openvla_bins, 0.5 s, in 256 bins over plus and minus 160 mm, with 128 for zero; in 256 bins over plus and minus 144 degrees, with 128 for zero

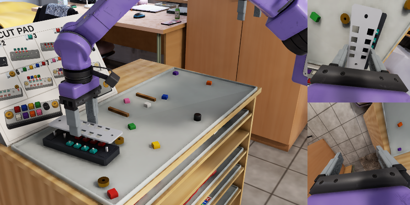R 371 -338 1260, 1 90 43, -77 28 -57, 94. L -175 56 814, 1 90 43, -47 38 -80, 57. Base. Camera 469, -1 -90 -43

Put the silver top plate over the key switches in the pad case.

128 128 128 128 128 128 255 125 144 129 128 128 128 128 128 128 128
